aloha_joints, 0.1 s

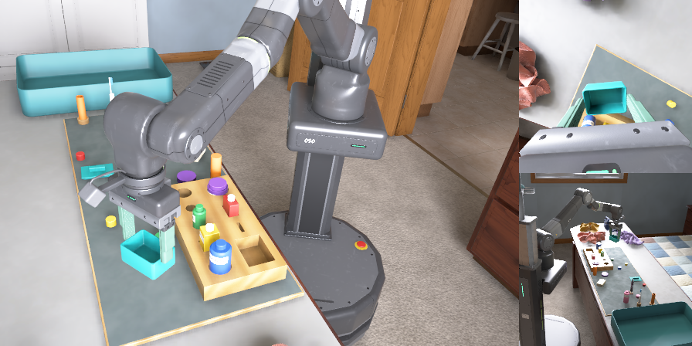R joints 24 68 39 0 73 5, 682 -355 865, 0 0 -100, -50 -87 0, 77. Torso joints 457. Base. Camera 1246 -162 1400, -83 -3 -55, -8 99 8
[0.426, 1.188, 0.681, -0.002, 1.267, 0.093, 0.70, 0.457, 0.000, 0.000, 0.000]

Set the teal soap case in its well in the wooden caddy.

[0.384, 1.063, 0.912, -0.015, 1.161, 0.272, 0.65, 0.456, 0.000, 0.000, 0.000]
